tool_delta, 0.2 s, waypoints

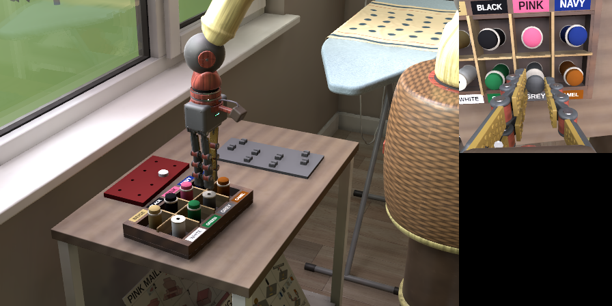R -51 696 1302, 1 100 1, 52 -1 86, 23. Camera 1541, 0 44 90, 100 1 0

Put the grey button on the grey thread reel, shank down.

R498499508501500500493
